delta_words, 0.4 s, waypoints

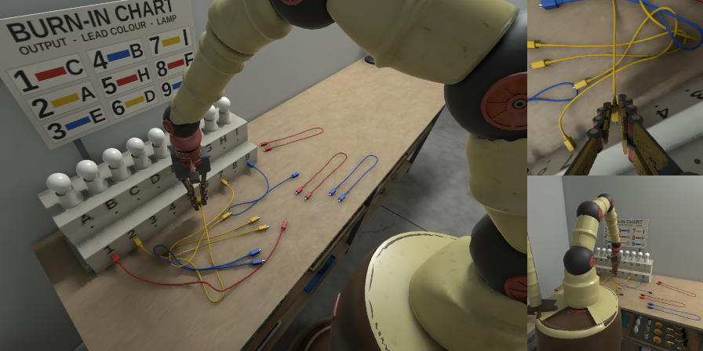R -178 616 518, 0 100 -3, -93 -1 -36, 12. Base. Camera 688, 2 70 72, 100 -2 0

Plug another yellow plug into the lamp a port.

R left 60 up 64 near 60 tipaway 1 ccw 11 close 12 B501500500
